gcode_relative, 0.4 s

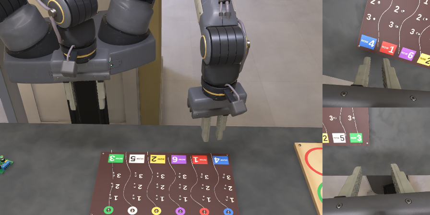R 504 -26 144, 0 0 -100, -22 -98 0, 50. L 607 227 78, -1 0 -100, -8 -100 0, 20. Camera 1161 -53 652, -74 22 -63, 28 96 0

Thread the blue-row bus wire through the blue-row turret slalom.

T2 G91 G1 X5.6 Y-2.3 Z-17.8 A0.0 B0.0 C-0.2 S20.0
